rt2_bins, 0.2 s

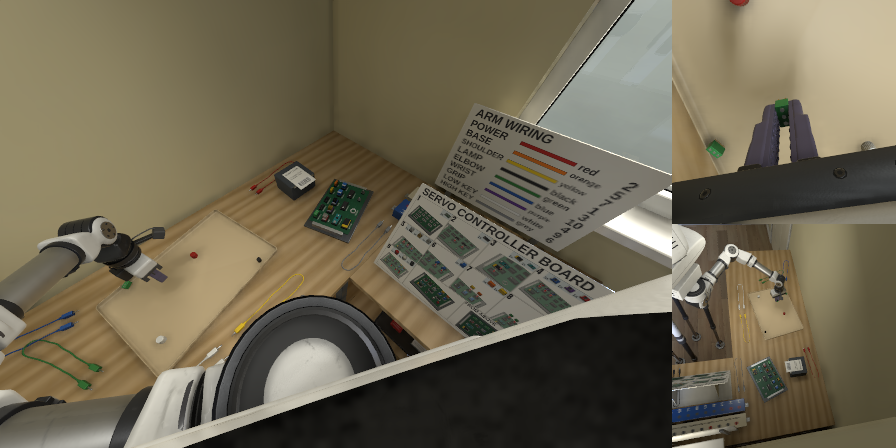R 609 407 77, 0 1 -100, -68 -73 -1, 11. Base. Head -15 55. Camera 240 -19 688, 56 -15 -82, -26 -97 0

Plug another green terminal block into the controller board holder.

0 142 84 128 128 128 128 255 128 128 128 128 128
